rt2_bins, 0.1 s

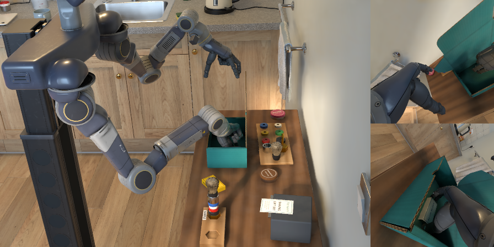R 489 139 23, 38 1 -93, -1 100 1, 76, tips 15 1 124, 24 92 126, 6 92 125, -10 40 66, -22 39 59. L 444 345 227, 0 0 -100, -100 0 0, 96, tips 15 11 123, 23 -106 124, 6 -105 125, -10 -40 66, -21 -39 59. Base. Camera 556 -1391 1000, -13 86 -49, 99 11 -7

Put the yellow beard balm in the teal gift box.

0 128 128 131 128 128 128 53 128 128 128 128 128 128 128 128 128 128 128 128 128 128 128 128 126 127 128 128 126 0 128 126 128 128 129 128 128 129 128 128 128 128 128 128 128 128 128 128
